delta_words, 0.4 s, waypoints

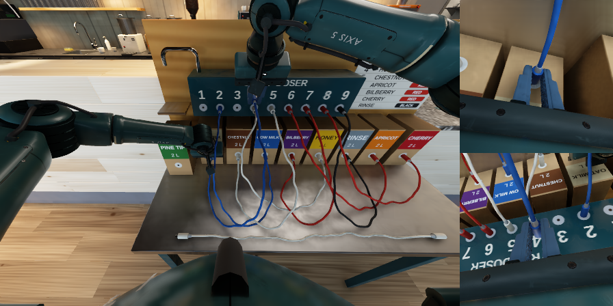R 68 165 413, 1 87 50, -100 1 1, 14. L -80 436 470, 1 86 52, -100 1 0, 15. Base. Head 0 41. Camera 1303, 0 66 75, 100 0 0

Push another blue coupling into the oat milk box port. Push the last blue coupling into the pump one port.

R right 0 close 14 L left 1 down 1 near 3 tipaway 0 open 11 B500500500
